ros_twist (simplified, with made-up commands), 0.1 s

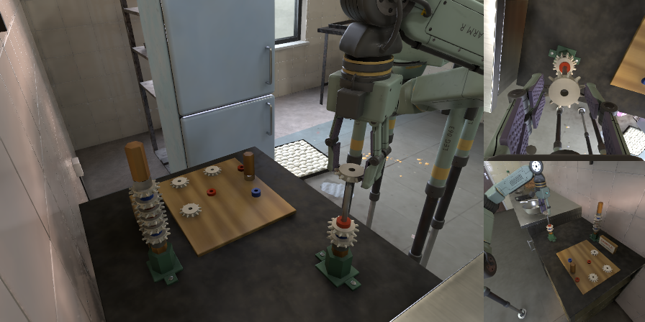R 684 138 246, 0 0 -100, 7 -100 0, 53. Base. Camera 1101 343 525, -57 -64 -51, -73 69 -5

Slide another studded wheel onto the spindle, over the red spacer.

twist: {linear: {x: 0.000, y: 0.005, z: -0.051}, angular: {x: 0.00, y: 0.00, z: 0.00}}
gripper: {position: 0.048}
cmd_vel: {linear: {x: 0.000, y: 0.000}, angular: {z: 0.00}}
